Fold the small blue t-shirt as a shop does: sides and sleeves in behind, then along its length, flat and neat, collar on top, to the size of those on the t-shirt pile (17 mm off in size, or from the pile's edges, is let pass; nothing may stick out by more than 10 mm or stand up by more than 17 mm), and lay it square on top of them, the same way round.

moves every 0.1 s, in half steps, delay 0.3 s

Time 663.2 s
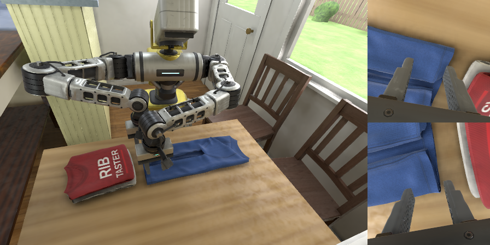C539 R474641379506600498406505467041e399574380 L486640352503600506406505467042e544582392

hold
hold
R500508500 L498508500
R500516500 L498516500
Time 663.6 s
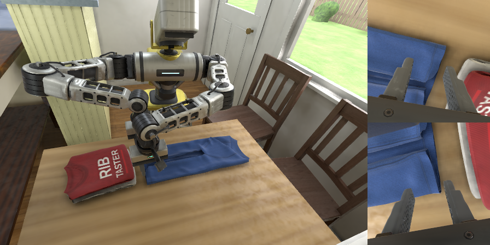C539 R474641379506600498406505467041e399574380 L483641352504600505406505467042e539583392

R500520500 L498520502
R498520500 L498520502
R498522500 L498522502
R500522500 L498522500e500504502
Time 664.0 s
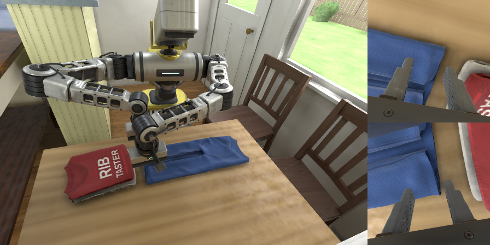C539 R474644379506600498406506467041e399575380 L483644352504600505406505467042e538584392

R500520500e507500497 L498520500
R500518500e507500497 L498518500
R500516500e505508497 L500516502
R500514500 L500514500
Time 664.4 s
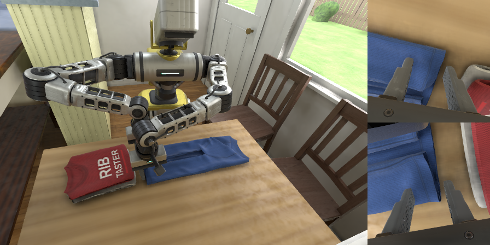C539 R473648379506600499406505467041e399577380 L482648352504600505406505467042e538586392

R500512498 L500512500
R500510500 L500510500
L500508500
R498506500500500500496 L500506500500500500495
